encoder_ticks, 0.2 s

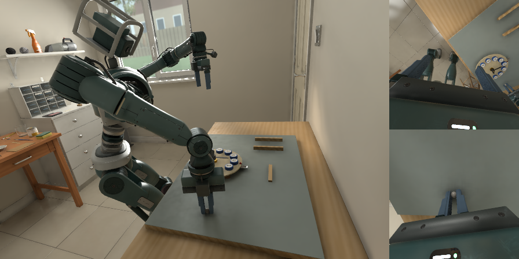R joints 46 120 -85 112 -80 51 -76, 178 -573 32, 0 0 -100, 91 -42 0, 12. L joints 109 0 -81 77 -73 102 -99, 410 -76 291, 0 0 -100, 0 -100 0, 110. Torso joints 352. Base. Camera 29 -1015 453, 29 89 -36, 93 -35 -13
2566,3419,1083,3317,1135,2630,1180,12,3284,2048,1126,2926,1213,3212,917,110,352,0,0,2048

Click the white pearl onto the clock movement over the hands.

2568,3451,1130,3343,1154,2672,1184,0,3284,2048,1126,2926,1213,3212,917,110,352,0,0,2048
